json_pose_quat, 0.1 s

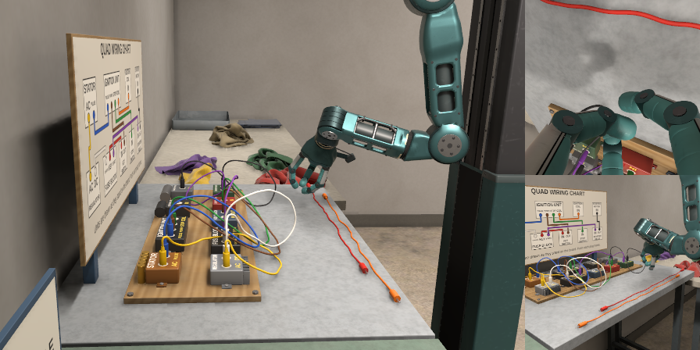R 310 -186 952, 32 -34 -89, 42 89 -19, 14, tips 0 14 133, 13 8 152, -14 8 152. Base. Camera 551 1150 1310, -10 -97 -24, -100 9 3
{"arm": {"position": [0.310, -0.186, 0.952], "rotation": [0.194, 0.190, 0.952, -0.139], "gripper": 0.014, "thumb": [0.000, 0.014, 0.133], "index": [0.013, 0.008, 0.152], "middle": [-0.014, 0.008, 0.152]}, "base": [0.000, 0.000, 0.000]}

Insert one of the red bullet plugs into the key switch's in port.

{"arm": {"position": [0.290, -0.246, 0.952], "rotation": [0.140, 0.128, 0.954, -0.232], "thumb": [0.000, 0.015, 0.130]}}
